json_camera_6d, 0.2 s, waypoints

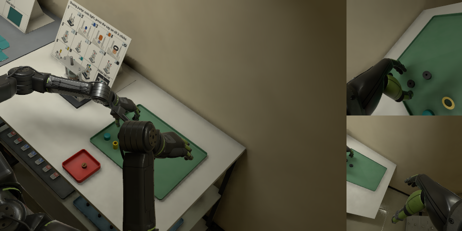R -27 121 960, -11 67 74, 76 -42 50, 96, tips 15 -12 123, 21 106 124, 4 106 125, -13 107 122, -28 104 102. L -195 26 1527, -12 67 73, -86 30 -42, 58, tips 15 -10 124, 24 -83 125, 6 -84 125, -10 -40 66, -22 -39 59. Base. Camera 2017, 11 -67 -74
{"right": {"position": [-0.027, 0.121, 0.960], "rotation": [-0.645, -0.613, 0.456, 0.755, -0.422, 0.501], "gripper": 0.096, "thumb": [0.015, -0.012, 0.123], "index": [0.021, 0.106, 0.124], "middle": [0.004, 0.106, 0.125], "ring": [-0.013, 0.107, 0.122], "little": [-0.028, 0.104, 0.102]}, "left": {"position": [-0.195, 0.026, 1.527], "rotation": [0.502, 0.674, -0.542, -0.857, 0.303, -0.416], "gripper": 0.058, "thumb": [0.015, -0.010, 0.124], "index": [0.024, -0.083, 0.125], "middle": [0.006, -0.084, 0.125], "ring": [-0.010, -0.040, 0.066], "little": [-0.022, -0.039, 0.059]}, "base": [0.000, 0.000, 0.000]}

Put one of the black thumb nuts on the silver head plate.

{"right": {"position": [-0.028, 0.120, 0.960], "rotation": [-0.646, -0.612, 0.457, 0.755, -0.422, 0.502], "gripper": 0.096, "thumb": [0.015, -0.012, 0.123], "index": [0.021, 0.106, 0.124], "middle": [0.004, 0.106, 0.125], "ring": [-0.013, 0.107, 0.122], "little": [-0.028, 0.104, 0.102]}, "left": {"position": [-0.197, 0.029, 1.531], "rotation": [0.495, 0.678, -0.543, -0.862, 0.304, -0.406], "gripper": 0.059, "thumb": [0.015, -0.010, 0.124], "index": [0.024, -0.084, 0.125], "middle": [0.006, -0.084, 0.125], "ring": [-0.010, -0.040, 0.065], "little": [-0.021, -0.039, 0.059]}, "base": [0.000, 0.000, 0.000]}
